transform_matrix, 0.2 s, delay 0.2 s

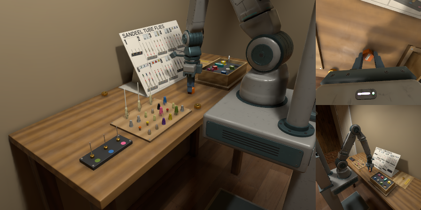R 387 -92 25, 0 -1 -100, 27 -96 1, 31. Base. Camera -131 836 480, 54 -71 -46, -80 -60 -3
matrix: 0.962 0.272 0.004 0.387 0.272 -0.962 -0.006 -0.092 0.002 0.007 -1.000 0.025; gripper: 0.031
base: 0.000 0.000 0.000

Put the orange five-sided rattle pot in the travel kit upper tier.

matrix: 0.962 0.272 0.005 0.387 0.272 -0.962 -0.006 -0.093 0.003 0.007 -1.000 0.050; gripper: 0.000
